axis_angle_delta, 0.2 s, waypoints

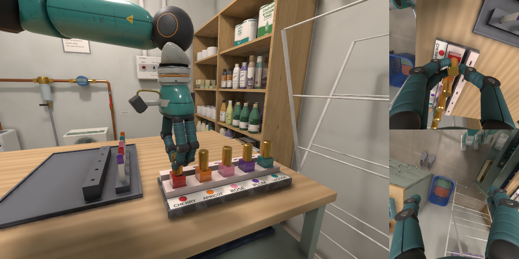R 329 -270 377, 0 0 -100, 0 100 0, 126, tips 0 -75 146, 12 74 147, -12 74 147. L 370 318 95, 1 0 -100, 17 99 1, 13, tips 0 16 145, 12 -14 147, -12 -13 147. Base. Head 45 14. Camera 174 66 237, 68 69 -25, 71 -70 0

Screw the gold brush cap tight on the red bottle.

right position: 0.0 0.1 0.0; rotation: 0.85 -0.52 -0.07 0.3; index: 0.0 0.0 0.0; middle: 0.0 0.0 0.0
left position: 0.1 0.0 0.0; rotation: 0.00 0.00 -1.00 22.5; gripper: 0.1; thumb: 0.0 -2.0 -0.9; index: 0.0 1.4 -0.6; middle: 0.0 1.4 -0.6
base: 0.0 0.0 0.0
head: -0.1 0.0
